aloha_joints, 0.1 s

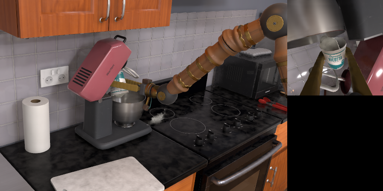R joints -12 22 117 5 -44 6, 1024 205 265, 98 16 -8, -15 98 15, 87. Camera -183 1186 806, 66 -66 -36, -68 -73 8
[-0.218, 0.383, 2.033, 0.079, -0.768, 0.102, 0.62]

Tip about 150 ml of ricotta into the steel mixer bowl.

[-0.218, 0.383, 2.033, 0.079, -0.766, 0.101, 0.54]
